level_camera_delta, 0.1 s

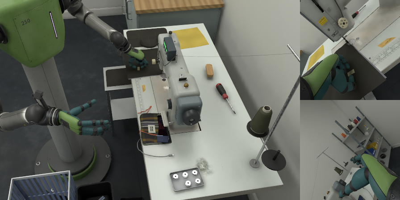R -171 785 654, 88 4 47, 47 -3 -88, 96, tips 15 -12 123, 21 106 124, 4 106 125, -13 107 122, -28 104 102. L -57 1124 1268, 2 100 -3, -100 2 -4, 13, tips 17 -27 107, 17 -67 108, 6 -43 75, -10 -40 66, -22 -39 59. Camera 1127, 1 74 67, 100 -1 0

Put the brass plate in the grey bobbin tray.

L500501500500500500499t500500500i500500500m500500500r500500500l500500501
